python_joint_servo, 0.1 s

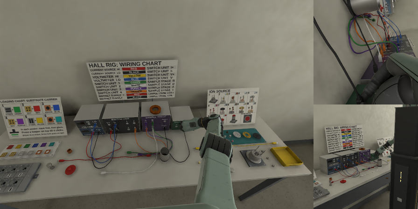R joints -58 59 11 55 -80 -161, 281 680 56, -15 63 -76, -98 -19 4, 0, tips 21 44 148, 22 69 151, 8 54 76, -13 51 67. Torso joints 703. Base. Head 86 42. Camera 36 81 840, 5 74 -67, 100 -7 0
arm.servo_j([-1.019, 1.028, 0.190, 0.960, -1.403, -2.808])
arm.gripper.move(0.000)
arm.move_thumb(0.021, 0.044, 0.148)
arm.move_index(0.022, 0.069, 0.151)
arm.move_middle(0.008, 0.054, 0.076)
arm.move_ring(-0.013, 0.051, 0.067)
torso.move(0.703)
base.move(0.000, 0.000, 0.000)
head.move(1.499, 0.732)

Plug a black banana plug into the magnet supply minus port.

arm.servo_j([-1.024, 1.019, 0.213, 0.958, -1.400, -2.798])
arm.move_thumb(0.022, 0.053, 0.144)
arm.move_index(0.024, 0.058, 0.147)
